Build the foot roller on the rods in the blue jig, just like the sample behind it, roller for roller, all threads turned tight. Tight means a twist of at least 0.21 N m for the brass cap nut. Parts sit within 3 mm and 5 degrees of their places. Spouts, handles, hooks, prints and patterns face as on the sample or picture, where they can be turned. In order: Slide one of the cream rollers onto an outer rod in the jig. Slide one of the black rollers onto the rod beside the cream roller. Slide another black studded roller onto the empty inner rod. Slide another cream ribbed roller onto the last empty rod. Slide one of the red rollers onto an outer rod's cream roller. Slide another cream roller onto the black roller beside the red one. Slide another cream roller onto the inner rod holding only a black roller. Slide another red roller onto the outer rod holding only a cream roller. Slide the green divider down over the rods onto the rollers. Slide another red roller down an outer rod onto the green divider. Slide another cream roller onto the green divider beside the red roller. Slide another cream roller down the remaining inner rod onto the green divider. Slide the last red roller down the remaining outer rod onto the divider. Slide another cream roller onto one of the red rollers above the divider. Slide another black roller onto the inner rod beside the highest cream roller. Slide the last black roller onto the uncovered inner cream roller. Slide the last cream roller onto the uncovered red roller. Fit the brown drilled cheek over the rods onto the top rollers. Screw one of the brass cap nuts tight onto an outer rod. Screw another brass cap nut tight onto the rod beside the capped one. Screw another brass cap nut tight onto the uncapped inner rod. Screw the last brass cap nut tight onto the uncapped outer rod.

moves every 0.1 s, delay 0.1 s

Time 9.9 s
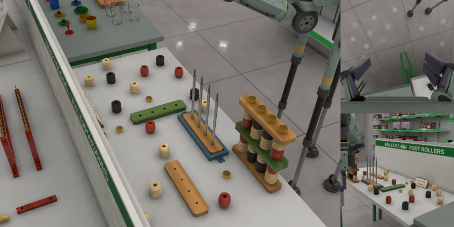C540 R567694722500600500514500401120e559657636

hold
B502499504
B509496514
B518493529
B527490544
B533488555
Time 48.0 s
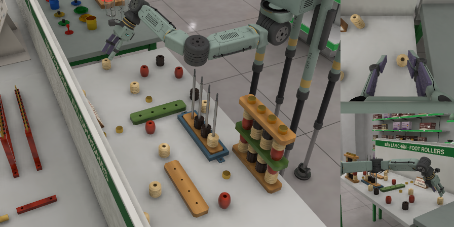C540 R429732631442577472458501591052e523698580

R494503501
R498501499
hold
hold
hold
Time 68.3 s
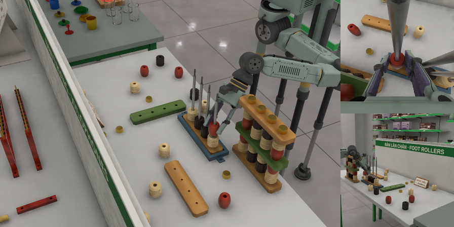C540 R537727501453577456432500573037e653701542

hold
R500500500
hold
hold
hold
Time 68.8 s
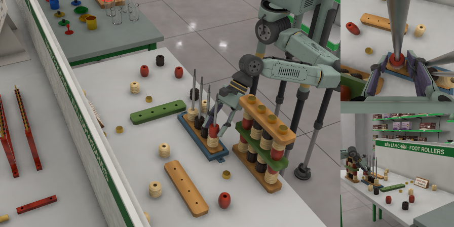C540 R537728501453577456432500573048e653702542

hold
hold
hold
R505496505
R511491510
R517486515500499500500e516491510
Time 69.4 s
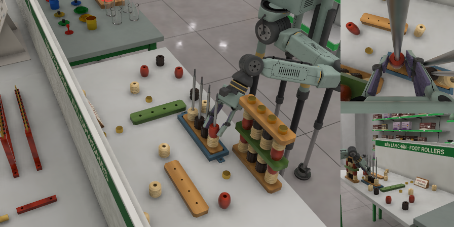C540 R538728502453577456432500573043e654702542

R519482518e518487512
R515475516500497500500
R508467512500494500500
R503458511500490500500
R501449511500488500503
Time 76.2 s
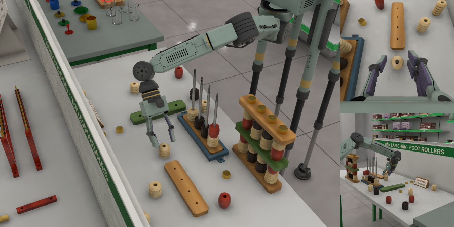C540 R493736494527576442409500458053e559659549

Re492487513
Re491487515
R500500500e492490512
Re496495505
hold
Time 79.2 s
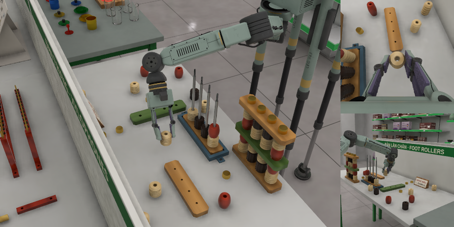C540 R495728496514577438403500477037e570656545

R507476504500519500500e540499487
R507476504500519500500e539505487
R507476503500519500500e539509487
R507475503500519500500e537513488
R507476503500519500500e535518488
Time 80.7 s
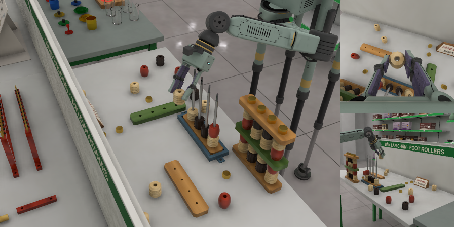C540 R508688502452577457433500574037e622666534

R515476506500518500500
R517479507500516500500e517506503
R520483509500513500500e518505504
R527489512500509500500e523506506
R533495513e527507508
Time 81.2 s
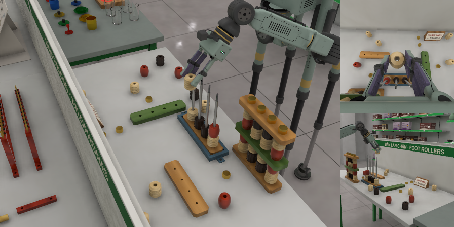C540 R517677507442576472457500590037e632670536

R533500513501501500500e529507510
R528503511501500500500
R519504508
R512504505500499499500
hold
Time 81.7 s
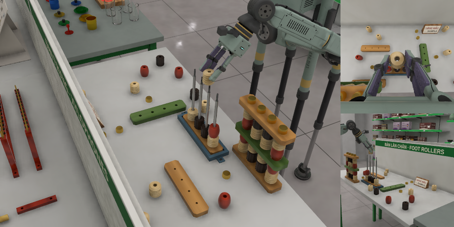C540 R532678512441576473458500591037e646674541

hold
hold
hold
hold
R500507501
R500515501
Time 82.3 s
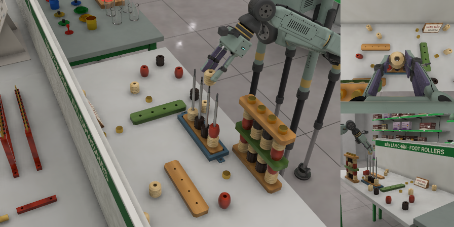C540 R532678512442577473458500591037e646674541

R500522501e507511501
R500526501e509512502
R500533501e508517501
R500540500e509522501
R500547500e509528501
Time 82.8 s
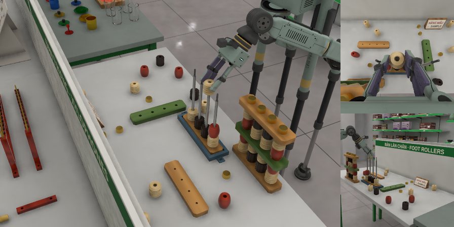C540 R532690513442577473458500591037e649680541

R500551500e509529502
R500551500e509529503
R500546501501499500500
R500539501
R500530501500500500500
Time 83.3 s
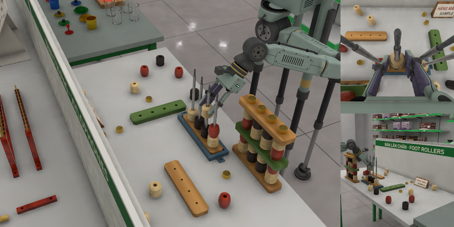C540 R532716513442577473457500590037e653695542

R500521501
R500512500501500500510e501505501
R500506500501500500505e502499501
Re499499500
hold
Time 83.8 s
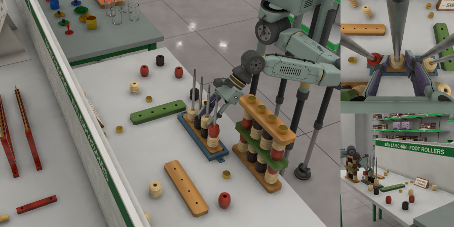C540 R532726513442576473457499590042e655701543

hold
hold
R506495503
R513491506
R519487509
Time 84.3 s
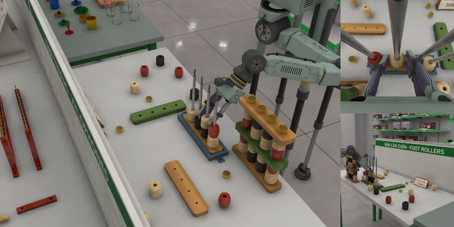C540 R534725514442577473457499590042e655701543

R522486512
R516489517500501500500
R506493522500502500503e507495506
R496497531500504500500e502493502
R490498540500505499503
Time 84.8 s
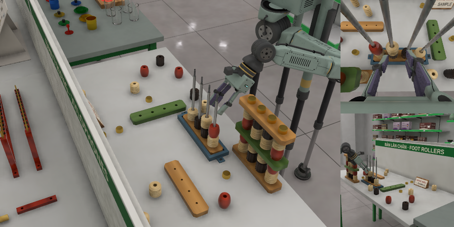C540 R541720523441576474459500591045e663699549

R481498544500504500500
R472497544500503500500
R465496542e464479475
R462495539501501500503e455474474
R459494536
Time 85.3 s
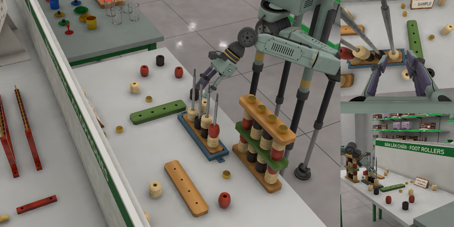C540 R527718546440577477464500593047e653692542

R456493535
R456496533500500500500
R455495530
R454496527500499500500
R451498524500499500503e436484497
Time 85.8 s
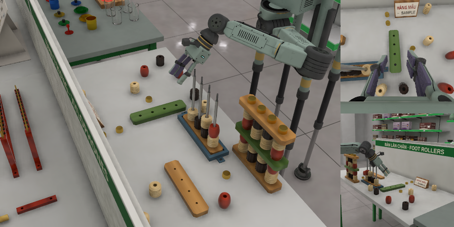C540 R504715563440577477464500593049e620680530

R449501520e438488502
R449503516500499501500e443492506
R448505512
R447507510
R446509507
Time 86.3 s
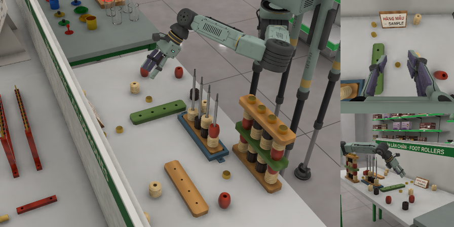C540 R476716573441577476462500592052e587674532

R446510505500499500500
R447511502
R446511501500499501500e458507519
R447512499500499501500
R447513498499499501500
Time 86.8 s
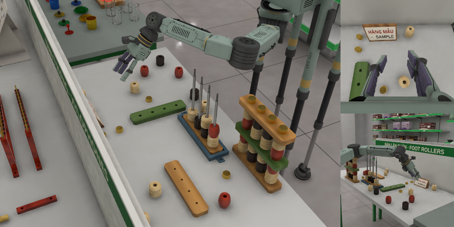C540 R447722575441577475460500592052e562677541

R448515497
R446515496500499501500
R450514495
R454513494e468510530
R462512494
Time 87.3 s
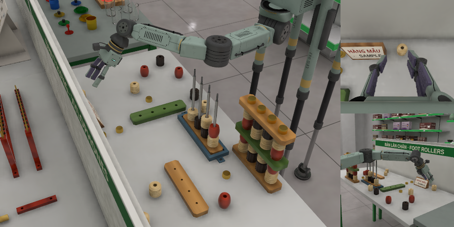C540 R417729574442577474458500591052e537685559

R470509495499499501500
R480507495
R488505496
R495503496
hold
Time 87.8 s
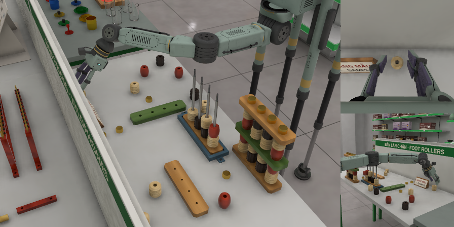C540 R407733573442577473458500591052e531688567

hold
R500500499
hold
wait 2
R500506500
R500513500
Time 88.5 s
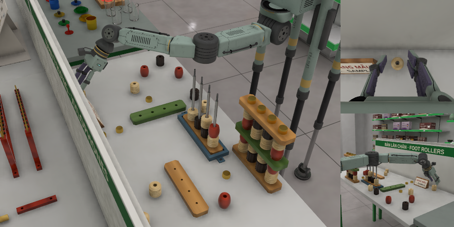C540 R407733573442576473458500591052e531688567

R500520500
R500523500
R500520500
R500513500
R500506500
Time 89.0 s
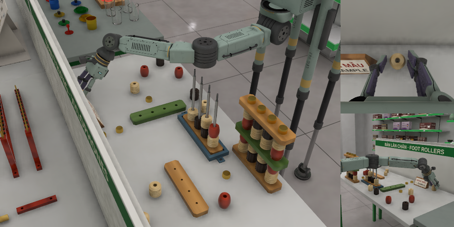C540 R407742573442577473458500591052e530693567

hold
hold
R500500500501500500460
R500500500501500500460
R500500499500500500460
R500500500500500500460
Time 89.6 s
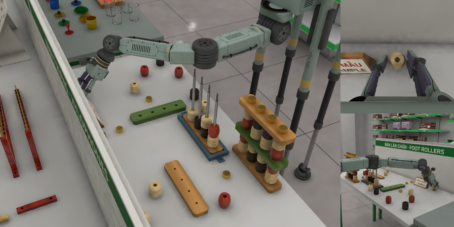C540 R407743573442577473458499591045e531694567

R500500500500500500461
hold
hold
hold
R500498500
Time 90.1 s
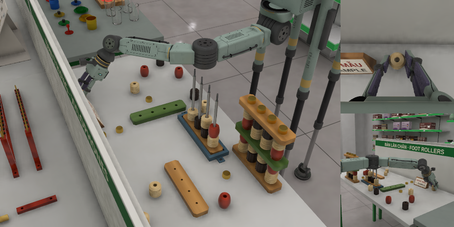C540 R407743573442577473458499591038e531694567

R500491500
R502482499e502487498
R510470496
R519462493
R527457490
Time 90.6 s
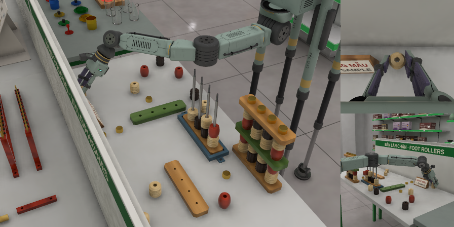C540 R409736572441576473458500591037e532689565

R532457489
R535456487e529474475
R536456487e529473478
R535456487e529475481
R536457486e529477483
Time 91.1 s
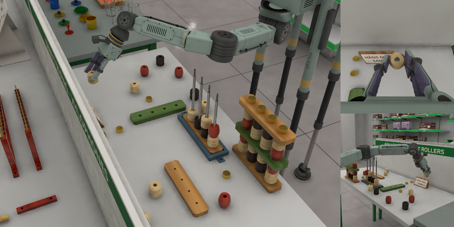C540 R425713566441576473458499591037e546677552

R537459485e531479484
R540460484
R542463483
R543467482
R545471481e541487486
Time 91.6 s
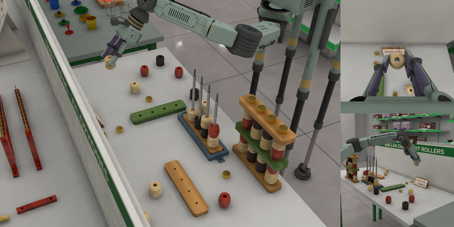C540 R446692558441576473458499591037e564667543

R548474479e545489486
R549479478e546495487
R551483477e547500488
R551488477500501499500e548504489
R552490475e550508490
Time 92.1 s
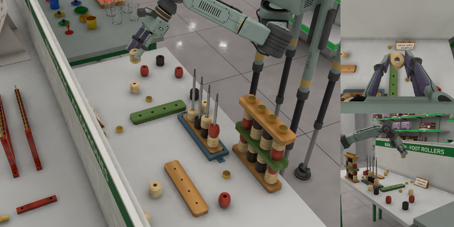C540 R473679546441576473458500591037e593663535

R552494475e550510493
R553497475e551513495
R553499475e551517497
R552499476500501500500e548516501
R552501477e548517504
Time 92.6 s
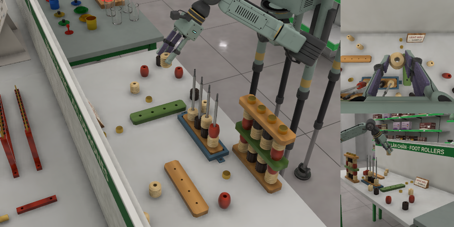C540 R498676534441576473459500591037e614669532

R549501480
R543502484
R535503488501499499500
R524503493
R515503498
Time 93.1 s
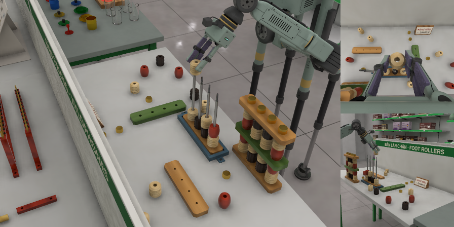C540 R522677525441576474459500591037e635678535

R507502500500499500500
hold
hold
hold
hold
R500507500e502501501
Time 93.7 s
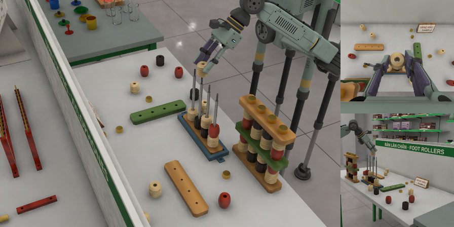C540 R526678524442577473458500591037e638680536

R500515500e505506501
R501521500
R501526500
R500533500
R500541500e509524502
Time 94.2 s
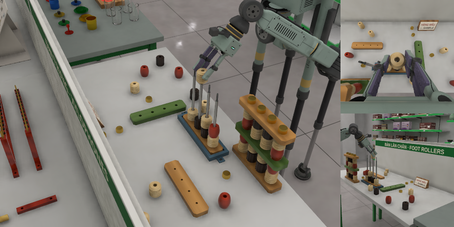C540 R526686524442577473458500591037e641685536

R500548500e510526503
R500550500
R500550500
R500546500
R500539501e506521505
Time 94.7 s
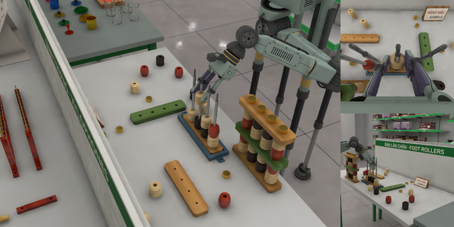C540 R526714524441576473458500591037e646703538

R500530501
R501520500
R501511500500500500510
R500506500500500500506
hold
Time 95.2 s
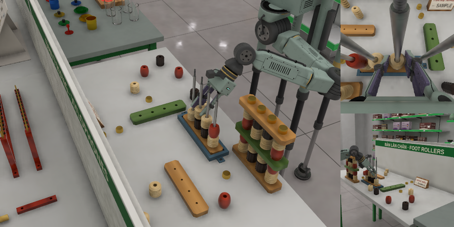C540 R526726525441576473458500591039e648709540

hold
hold
hold
R506496502
R513492505
R520487508
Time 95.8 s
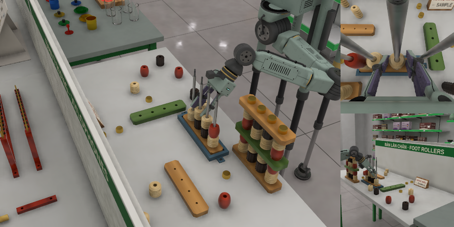C540 R527726525441577473458499591043e648709540

R521485511
R513487514
R503489518500501499500
R490490525500503499500
R480489534500504500503e479482486
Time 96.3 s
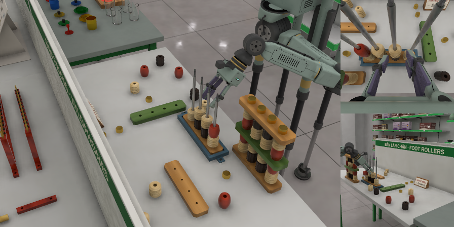C540 R534719531442577473458500591044e654706543

R474488541500504500500e470477482
R472487544500503500503e462476480
R470491545500503500500e458477480
R469497545e453477482
R468502545e447479484
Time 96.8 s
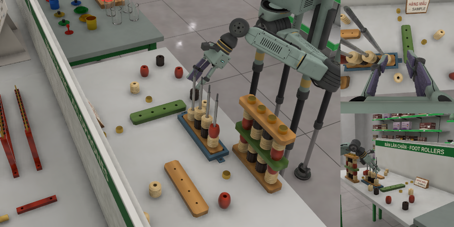C540 R521713552440577476464500593047e637695534

R468505544e442480488
R467508543501500500503e440481492
R467510544500500500504
R467512543
R467513542500499501500
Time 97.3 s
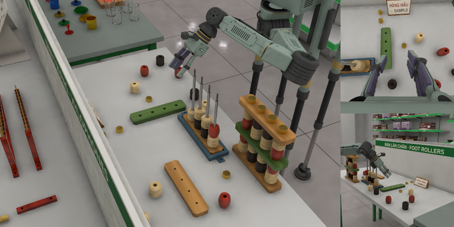C540 R504716576441577477464500593051e605683529

R468515541
R468516542501498500500
R467516541500498500500
R468516540500498500503
R470516538
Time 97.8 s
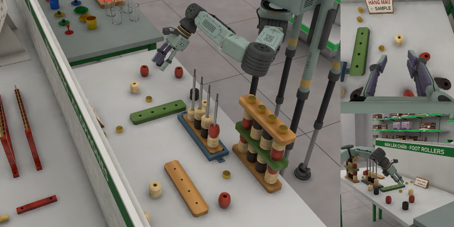C540 R487724598441577475461500592051e570680537

R472516535500498500500
R477514529
R482511523500499501500e474502520
R488507515
R493504509
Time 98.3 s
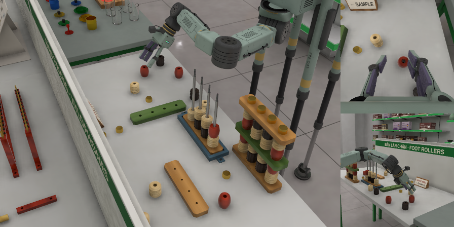C540 R472732616442577472458501591054e545682552

R496502504501500500500
R499500501
hold
hold
hold
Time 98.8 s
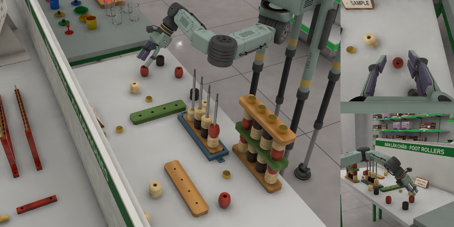C540 R471733618442577473458500591054e544682552

R499508500
R499516501
R499524501
R500527501
R500522500
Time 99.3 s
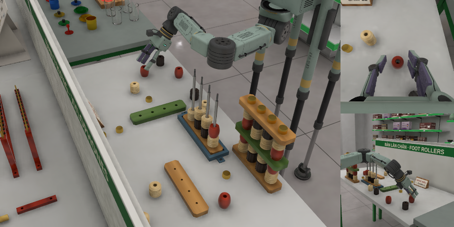C540 R471739618442577473458500591054e544685553

R500515500
R500507500
hold
hold
R501500500500500500460
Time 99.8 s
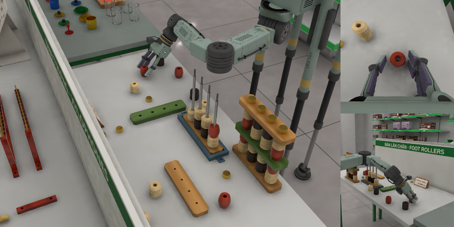C540 R471746618442577473458500591054e543689553

R500500500500500500460
R500500500500500500460
R500500500500500500460
R500500500500500500460
hold
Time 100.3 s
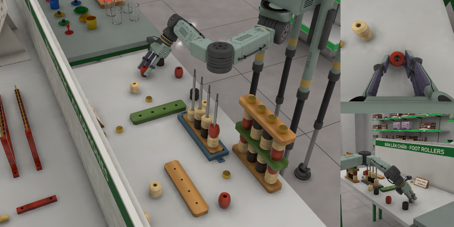C540 R471746618442577473458500591038e543689553

hold
hold
R500498500
R500492500
R501484498
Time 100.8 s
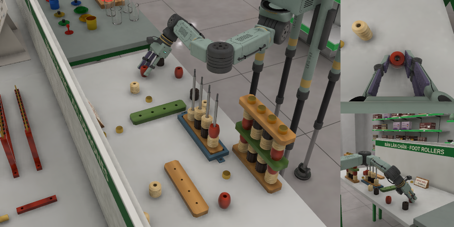C540 R471745618442577473458500591037e543689553

R505474492
R509466484e517479489
R514464475
R518463469
R520463466
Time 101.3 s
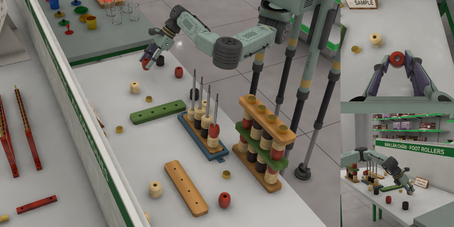C540 R474731612442577473458500591037e550681547

R521464465
R520464465
R520463465
R520464466
R520465466
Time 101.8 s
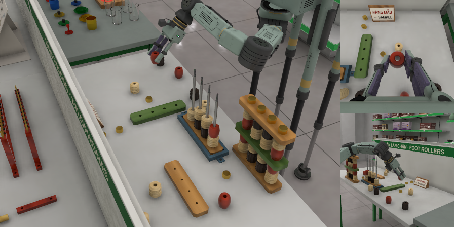C540 R486710592442577474458499591037e577675535

R520465465e541494490
R521466464e541496492
R522467462499500500500e540499494
R523469461e539503495
R524471460e537504497
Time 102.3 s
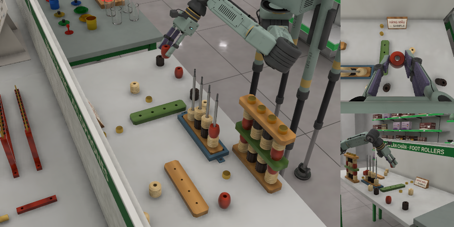C540 R497693575441576473458500591037e594673531

R525474459e536507498
R526478458e535510499
R526483458e534512500
R526489458e533514501
R525494460e530515502
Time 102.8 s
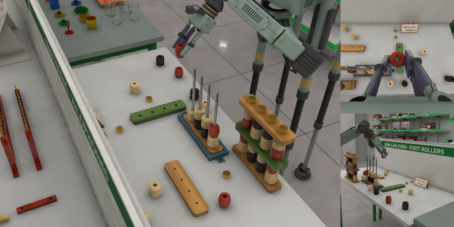C540 R510681553441576473458500591037e614678530

R521499468e524515502
R517502475e518513502
R511503483500499499500e512509501
R507502490e507504501
R503502496e504500501
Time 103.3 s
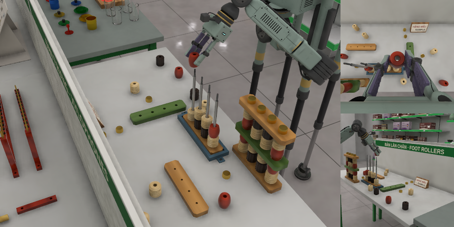C540 R520680537442577473458500591037e626686531

Re501501500
hold
hold
hold
R500507501
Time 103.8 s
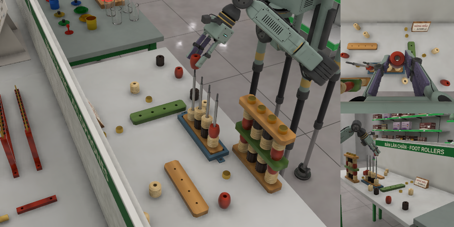C540 R521680536442577473458500591037e626686531

R499515501500500501500
R499521500
R500526499e508516501
R501534500
R500540501
